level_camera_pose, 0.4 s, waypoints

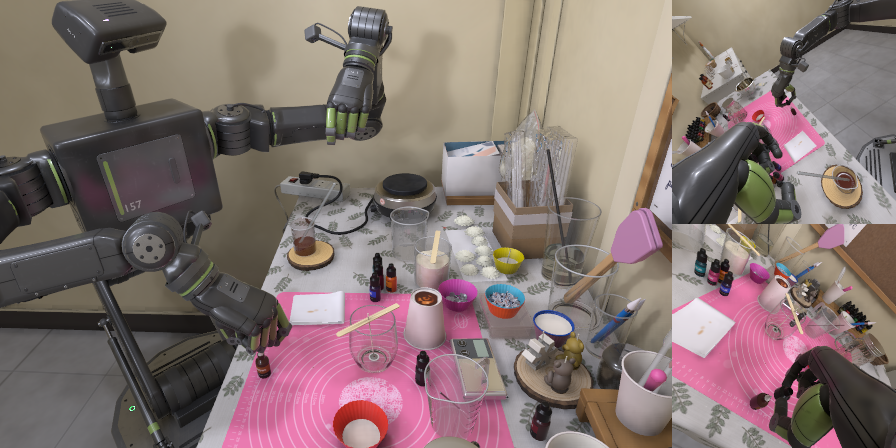R -149 481 490, -1 100 0, 99 1 -11, 5, tips 19 32 106, 19 60 108, 6 45 63, -10 42 56, -22 42 51. L -21 286 824, -20 98 5, 21 -1 98, 20, tips 17 -22 107, 17 -72 108, 7 -44 74, -10 -41 66, -22 -39 59. Camera 550, -3 49 87, 100 7 0
R463620373499600500599501489005t500500500i500500500m500500500r500500500l500500500 L495572456480598505521499598020t500500500i500500500m500500500r500500500l500500500

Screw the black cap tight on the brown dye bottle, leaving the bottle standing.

R462622374499600501599501488000t500507497i501491495 Lt500500499
